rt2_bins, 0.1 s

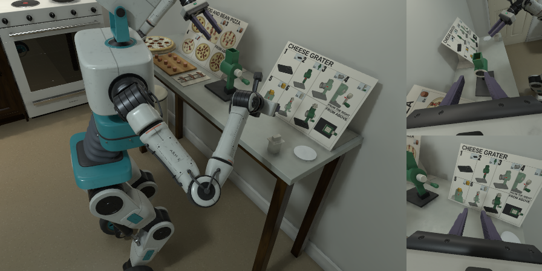R 565 -195 134, 76 43 -49, 50 -87 1, 39. L 528 264 255, 41 -69 -59, -91 -38 -18, 60. Base. Camera -81 -984 737, 34 72 -61, 92 -39 5

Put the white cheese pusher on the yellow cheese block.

0 122 117 125 128 129 114 177 128 128 128 128 128 128 135 128 128 128
